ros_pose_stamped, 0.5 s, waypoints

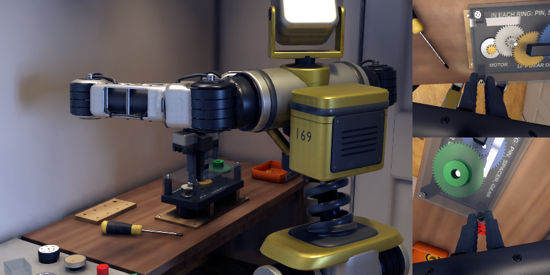R 511 -65 126, 0 0 -100, 46 89 0, 13. L 345 83 127, 0 0 -100, 16 -99 0, 13. Base. Camera -969 861 600, 83 -51 -24, -52 -85 0
right_pose: {position: {x: 0.5108, y: -0.0651, z: 0.1262}, orientation: {x: -0.234, y: -0.972, z: -0.001, w: 0.001}}
right_gripper: {position: 0.0127}
left_pose: {position: {x: 0.3454, y: 0.0827, z: 0.1266}, orientation: {x: -0.997, y: -0.080, z: -0.001, w: 0.001}}
left_gripper: {position: 0.0127}
base: {forward: 0.0000, left: 0.0000, turn_left: 0.000}

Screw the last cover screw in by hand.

right_pose: {position: {x: 0.5109, y: -0.0653, z: 0.1272}, orientation: {x: 0.350, y: -0.937, z: 0.001, w: 0.001}}
left_pose: {position: {x: 0.3455, y: 0.0825, z: 0.1277}, orientation: {x: -0.782, y: -0.624, z: 0.000, w: 0.002}}
